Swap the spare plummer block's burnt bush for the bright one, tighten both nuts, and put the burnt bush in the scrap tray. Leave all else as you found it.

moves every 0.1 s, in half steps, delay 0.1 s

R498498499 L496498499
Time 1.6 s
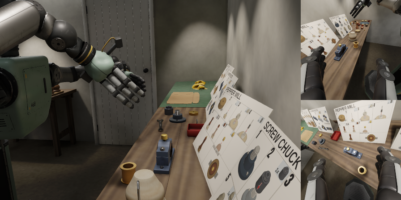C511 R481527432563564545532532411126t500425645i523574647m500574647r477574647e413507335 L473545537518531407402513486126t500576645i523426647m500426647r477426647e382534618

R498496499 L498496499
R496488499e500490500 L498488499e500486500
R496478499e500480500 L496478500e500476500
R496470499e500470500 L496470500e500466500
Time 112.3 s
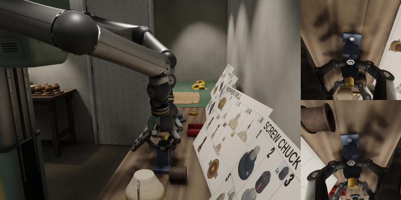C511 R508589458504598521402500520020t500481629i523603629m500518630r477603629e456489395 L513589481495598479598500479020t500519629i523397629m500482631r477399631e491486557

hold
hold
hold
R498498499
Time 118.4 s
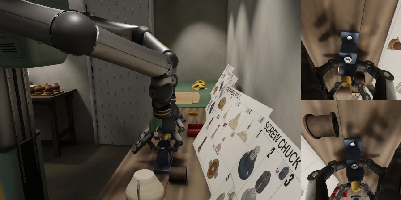C511 R509590454504598520402500520022t500481629i523603629m500520630r477603629e456490395 L515589480495598480598500479022t500519629i523397629m500479631r477399630e491486556

R517498528 L516500526m500505499
R487498516m500494500 L487500516
R453498505m500495499 L453498505
R456498491m500499499 L456496491m500501500
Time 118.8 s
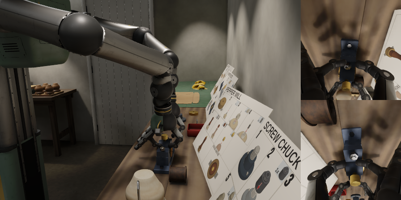C511 R508590461504598520402500520018t500481629i523603629m500517631r477603629e456491397 L513590486495598479598500479019t500519629i523397629m500483630r477399630e490486562

R480498479 L480496479m500499500e504498480
R490500472t500501499e497492490 L490498470
R487502467m500501500 L485500466
R480502470t500504498 L478500474t500496498
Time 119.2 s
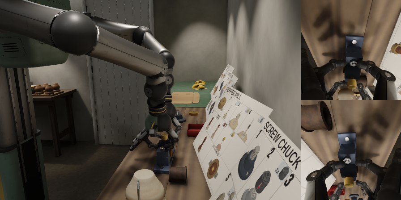C511 R506589458505598520402501520022t500477630i523603629m500517631r477603629e455490394 L512589482496598479598500480023t500522630i523397629m500483631r477399630e491486560

R480502479t500504498 L478498480
R509500488t500505498 L509500488t500495498
R541498495 L545498496t500496499
R538498508t500501500 L538500507t500499500
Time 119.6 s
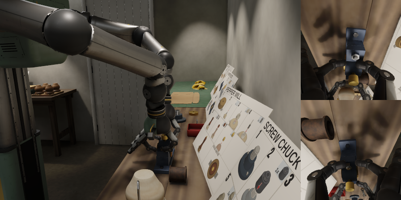C511 R506589453505598521402500520019t500481629i523603629m500517631r477603629e453489391 L512589477496598480598500479019t500519628i523397629m500482631r477399630e491486556

R513502520 L513502520t500501501
R503500529t500499500 L502502527
R506498539t500499500 L506502535
R516496541 L514502536
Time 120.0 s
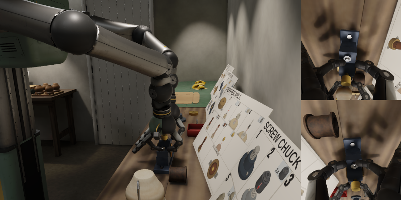C511 R509589456504598521402500520022t500481629i523603629m500521631r477603629e456489397 L515589479495598479598500479023t500519629i523397629m500479632r477399630e491486556

R519498527 L520502532m500505499
R502498505m500495499 L500500504
R477498487m500496499 L479498483m500506498
R472496483m500499499 L470496477m500501499
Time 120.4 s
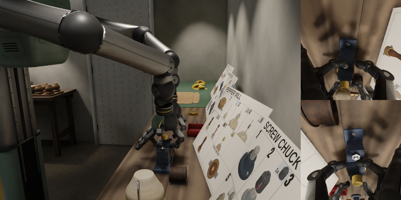C511 R511589460504598520402500520019t500481629i523603629m500518631r477603629e457489398 L516590484495598480598500480019t500519629i523397629m500484630r477399630e491486558

R477496487 L477492478
L485492479m500498501
R494500498 L493498491
hold
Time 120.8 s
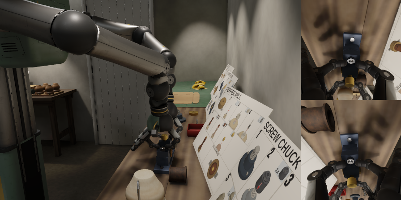C511 R508589457505598521402500520019t500481629i523603629m500517630r477603629e456489395 L513589480496598479598500479019t500519629i523397629m500483630r477399630e491486558

hold
hold
hold
hold
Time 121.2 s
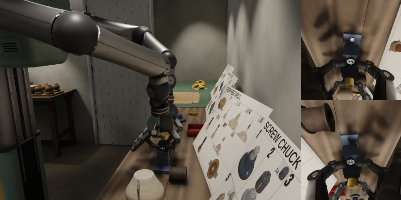C511 R508589458504598521402500520019t500481629i523603629m500517630r477603629e456490395 L513589481495598479598500479019t500519629i523397629m500483630r477399630e491486557

hold
R507500481 L498494499t500503500m500496501
R516500470 L499490502t500504500
R510500485 L498476506500496500500m500496500
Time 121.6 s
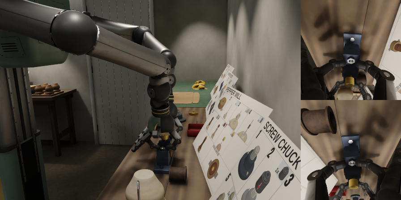C511 R509589454504598521402500520023t500481629i523603629m500521631r477603629e455489394 L513588481496598479598500479024t500521629i523397629m500480631r477399630e491485558

R503500510 L497466512501490503500m500498500
R502500529 L497474523503480503500
R507498535m500496500 L497494533504470506500
R516494536m500498500 L496504542504466506500
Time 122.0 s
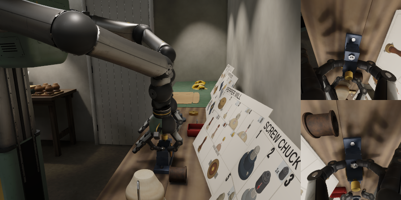C511 R509590455504598520402500520023t500481629i523603629m500521630r477603629e456490396 L513584484496598480599502490027t500523629i523397629m500479631r477399630e491483561

R515496527t500502499i500498501m500494498r500499501 L500504543502464505500
R485498516t500504498i500495504m500491495r500496504 L501506541502464505500
R454500508t500505498i500494505m500490495r500492506 L498506538504464506500
R459500495i500494505m500494498r500493506 L495502535504464506500
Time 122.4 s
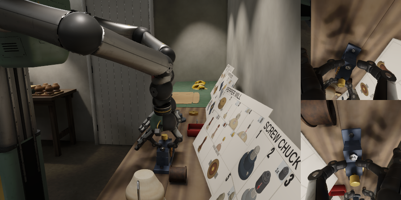C511 R507590461504598520402500520013t500483627i523599632m500515628r477599633e456490397 L514586494497598482597507521027t500523629i523397629m500479631r477399630e489486570

R484498481t500497502i500504497m500503503r500504496 L493500534504464506500
R489502468 L495502539504464506500
R487504458t500497501r500504496 L496504537505464504500
R482504452t500498500r500504496 L496504533505464504500
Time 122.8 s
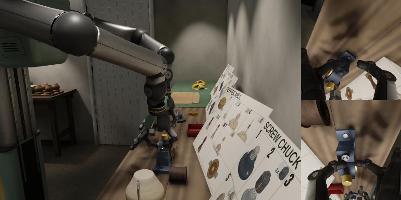C511 R506589461505597522402501519018t500481630i523601630m500516630r477598633e455490395 L513586502497599483589510544027t500523629i523397629m500479631r477399630e487487575

R481504451r500504496 L497502529505464504500e493500523
R496506462r500504496 L497502529503464503500e492498527
R512506470t500503497 L495500528503466503500
R515506474t500503497 L494502532504464506500
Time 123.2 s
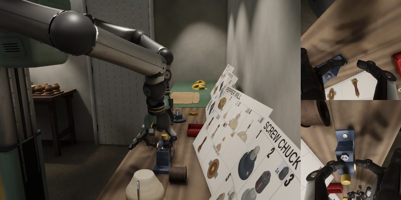C511 R506588461504597522402500517021t500478630i523602630m500517630r477598633e454490393 L513587510499599485573511567027t500523629i523397629m500479631r477399630e485487581

R512504475t500502497 L497504535505464504500
Rr500504496 L499504536503464503500
R504500474t500499499 L497504535503464503500
Rt500498500 L497504535503464503500
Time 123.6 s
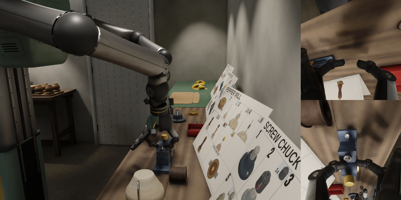C511 R507589461504598522402500518017t500483628i523602630m500517630r477597634e456490396 L513588518499599487552512585027t500523629i523397629m500479631r477399630e482489587

Rt500497500 L497502533503464503500
Rr500504496 L497502535503464503500
Rt500496500 L495502535503464503500
L497502533503464503500
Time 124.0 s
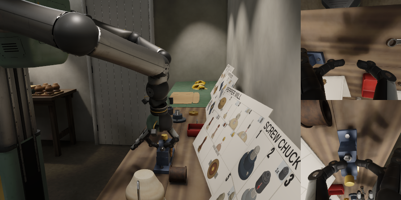C511 R507589461504598522402500519017t500483628i523602630m500517630r477597634e456490396 L512590527500599488526511596027t500523629i523397629m500479631r477399630e479489593

Rt500495501 L497504533503464503500
Rt500497501r500504497 L496504533504464501500
Rt500500501 L496502537502464501500
L496502542501464503500
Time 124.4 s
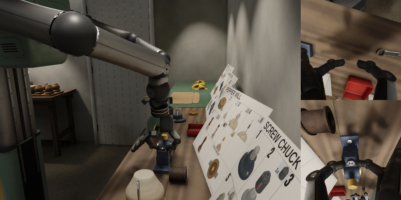C511 R508589456504598521402500520021t500479629i523602630m500517630r477598633e455490395 L512591534501600491499509600027t500523629i523397629m500479631r477399630e476490598

Rt500502500r500504496 L496504542501464503500
L498504538502464501500
Rr500504497 L499504536502462501500e490496515
Rr500502498 L497502533502464501500
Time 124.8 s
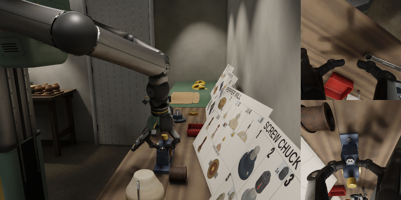C511 R508589458504598520402500520019t500480629i523602630m500517630r477600632e456490395 L512592545502600492468508594027t500523629i523397629m500479631r477399630e471490604

Rr500504497 L497502535502464501500
Rr500502498 L496504537501464503500
R498498499r500501499 L496504537501464503500
L496502537502464501500
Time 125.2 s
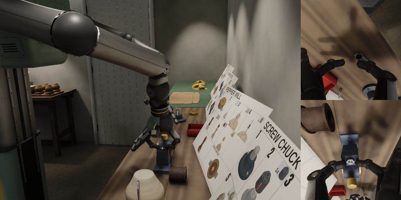C511 R508589458504598521402500520019t500480629i523602630m500517630r477601630e456490395 L512593553503600493443507582027t500523629i523397629m500479631r477399630e467490609

Rr500502498 L496502537502464501500
L497502535502464501500
L499502536502464501500
L497504535502464501500
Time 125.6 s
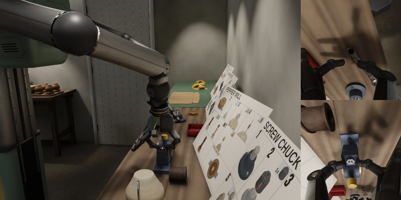C511 R508589458504598521402500520019t500480629i523602630m500517630r477601631e456490395 L512594560503600495425506566027t500523629i523397629m500479631r477399630e464489612

L496504537503462499500
L498502538501462498500
L498502538500464500500
L497504535500466500500
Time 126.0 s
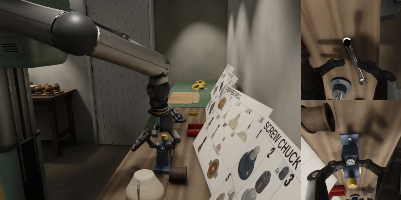C511 R508589458504598520402500520019t500480629i523602630m500517630r477601631e456490395 L512595570504600497408505539027t500523629i523397629m500479631r477399630e460489616

L497502535501464498500
L496502537503464499500
L497502533503466499500e496494505
L498502527500472500500
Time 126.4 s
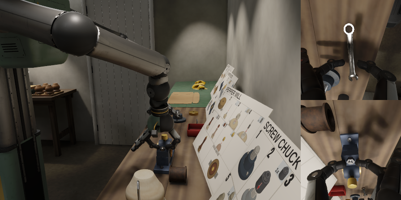C511 R508589458504598520402500520019t500480629i523602630m500517630r477601631e456490395 L512596578506600499401506513027t500523629i523397629m500479631r477399630e457488618

L497500518500480500500
L496500511500488500500
hold
hold
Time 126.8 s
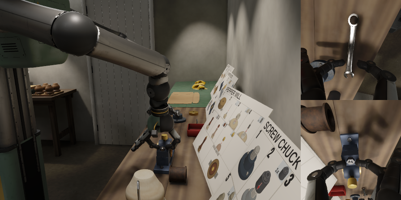C511 R508589458504598520402500520019t500480629i523602630m500517630r477601631e456490395 L511597581505600499400505503027t500523629i523397629m500479631r477399630e456487619

hold
hold
hold
L499496497
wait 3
R507498481 L500516500501500498500
R514500469 L502532501501502498500
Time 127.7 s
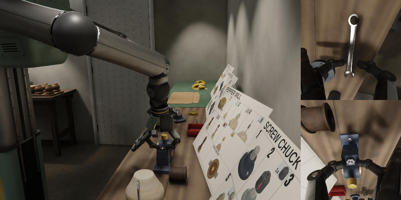C511 R508589458504598520402500520019t500480629i523602630m500517630r477601631e456490395 L512597581505600499400505503027t500523629i523397629m500479631r477399630e456487619

R511502483 L502538501
R503500510 L503532499501502498500
R503500525 L500524500
R507498531m500495499 L498518499
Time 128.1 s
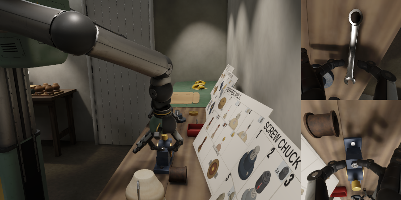C511 R510590455504598520402500520023t500480629i523602630m500521631r477601631e456490396 L513605581506600500400506504027t500523629i523397629m500479631r477399630e457492617

R514498525 L499514502
R512498518m500492498 L499514502
R483498510
R453498505m500494498e489498478
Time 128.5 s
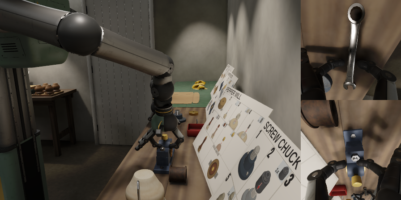C511 R512589460504598520402500520019t500481629i523602630m500518631r477601631e457490399 L513608581506600500400506504027t500523628i523397629m500479631r477399630e457493616

R458500492m500499499
R486498481m500502500
R490502472m500503501
R487504469t500504498
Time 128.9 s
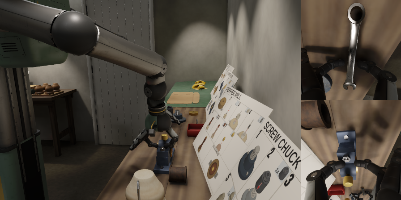C511 R506589460505598521402501520020t500478630i523602630m500515630r477601631e456490395 L513608581506600500400506504027t500523628i523397629m500479631r477399630e457493616

R480502470
R476502484t500506498 Lt500500502
R498498506
R516498519t500507497 Lt500501502
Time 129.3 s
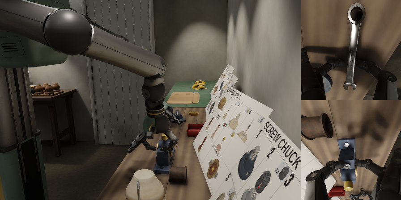C511 R504589454505598521402501521023t500477630i523602630m500517630r477601631e454489391 L513608581506600500400506504027t500523628i523397629m500479631r477399630e457493616

R520498521t500507497 Lt500501502
R509498514
R502500505
R499500502
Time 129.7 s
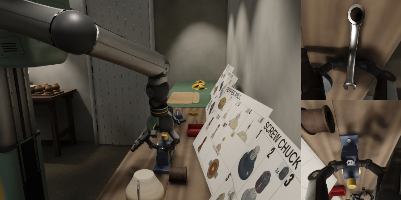C511 R508589457504598520402500520017t500482628i523602630m500517630r477601631e456489395 L513608581506600500400506504027t500523629i523397629m500479631r477399630e457493616

Lt500502502
hold
Rt500501500
hold
Rt500500501 Lt500500502m500502500r500499499
R498496499t500499500 Lt500496501m500505500
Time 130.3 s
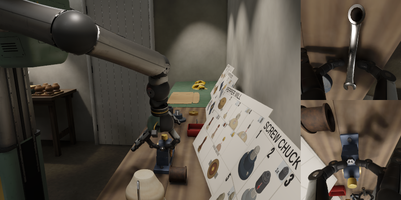C511 R508589458504598521402500520017t500483628i523602630m500517630r477601631e456490395 L513608581506600500400506504027t500523629i523397629m500479631r477399630e457493616

R496488499 L498500499t500496500m500505500
R490472503498500499500t500499500 L498500499t500496500m500505500r500498498
R479456509496500500500t500499500 Lt500497500m500505500
R460452531493500501500 Lm500505500
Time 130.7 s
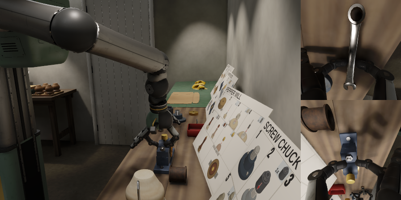C511 R506584459504598519402500520018t500482628i523602630m500517630r477601631e456487394 L513608581506600500400506504017t500519628i523397629m500485631r477400631e457493616

R445460558490500503500 Lt500497501m500505500
R464474580486500503500 Lt500501500m500501499
R497488589483500504500 Lt500499499i500502502m500505497r500499499
R534508582483500504500 L498496499t500499498i500506505r500501501
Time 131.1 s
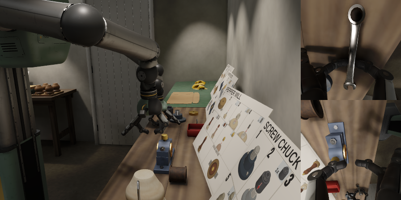C511 R499578474502600509402500520018t500481628i523602630m500517630r477601631e462485407 L513608581507600500400507504014t500518629i523398629m500487631r477400632e457493616

R560520560486500503500 L498488499t500497498m500506497r500502501
R560522533488500502500 L498478499t500497499m500505498r500502501
R546518508493500501500 L497472497t500496499i500505503r500501501
R525510497496500499500 L497464497i500506504m500506498r500506504
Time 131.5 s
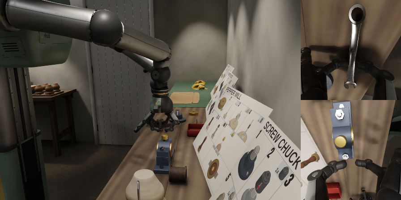C511 R512583483499600500402499520018t500481628i523602629m500517630r477601631e467485430 L513605581507600500400507504012t500518629i523404635m500488630r477402633e457491617

R508502497 L497462497t500495498i500506504m500507497
R499498497 L497474497t500494497i500504503m500508496
R496498499500500500500 L498488499t500493497i500505503m500509495r500506504
Li500506504m500510495r500506504
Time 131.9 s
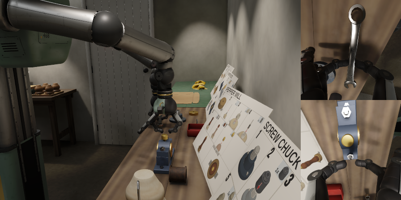C511 R513583483500600500402500520018t500481628i523602629m500517630r477601631e467485432 L512599581507600500400507504012t500517629i523410638m500488631r477409638e456489618

Lt500492496i500506504m500511494r500506504
Li500506503m500512493r500506503
R497498497 Lt500491495i500505502m500513493r500505503
R497500497 L493494495500502500500i500504502r500505502
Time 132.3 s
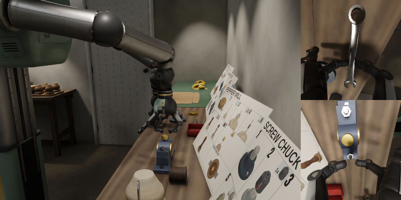C511 R513583483500600500402500520018t500481628i523602629m500517630r477601631e467485432 L513599581507600500400507504012t500517629i523418643m500488631r477417643e456489618

R497508497 L486488481500504500500i500503502r500505502
R496518499 L478480463501508503500
R497524497 L468470444501512503500
R500522494501500498500 L463464431501514503500
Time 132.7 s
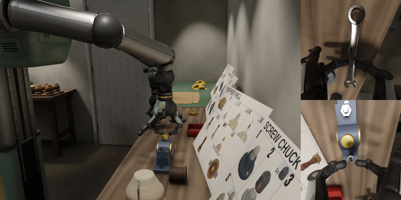C511 R513586483500600500402500520018t500481628i523602629m500517630r477601631e467486433 L510597576506600500401506509012t500517629i523420645m500488632r477421644e456489618

R509512482 L460462428501514503500e521496485
R513506473 L457460425500516504500
R508502486 L457460425500516504500
R501500507 L459462425500516504500
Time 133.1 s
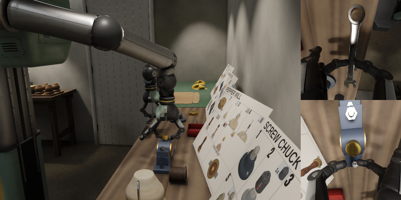C511 R515589480500600500402500520023t500481628i523602629m500521632r477601631e466488433 L501589560504600500402504520011t500517629i523421645m500488632r477422644e459488616

R504500523m500495499 L461462426500516504500e539496466
R508498529m500494498 L461464431500514504500e548478461
R513496522m500493498 L469470447500512504500e542474465
R509496514m500492497 L475478460501508503500e531482471
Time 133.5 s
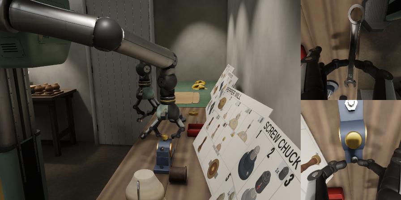C511 R516589484500600500402500520023t500481628i523602629m500522632r477601631e466489437 L493581545501600500405501531011t500517629i523421645m500488632r477422644e467486610

R479498509m500493497 L484488476501504503500e520488482
R448498505m500497499 Le507498494
R458498492m500502501
R485498479 L496496499
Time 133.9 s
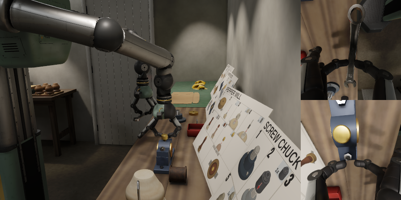C511 R512589486501600500402501520017t500480629i523602629m500515629r477601631e466489436 L491579541500600500406500534011t500517629i523421645m500488632r477422644e471484606

R492500471
R486502464
R479500466
R479498477t500505498
